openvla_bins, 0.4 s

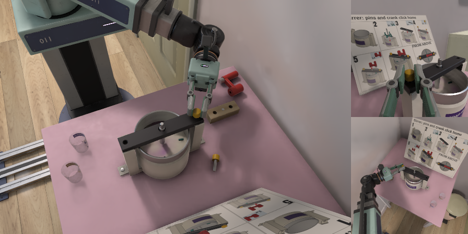R 49 -19 612, -18 81 -57, -98 -16 8, 17. Camera 1479, 3 -55 -84

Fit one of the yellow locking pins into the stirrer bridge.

128 128 128 128 128 128 0
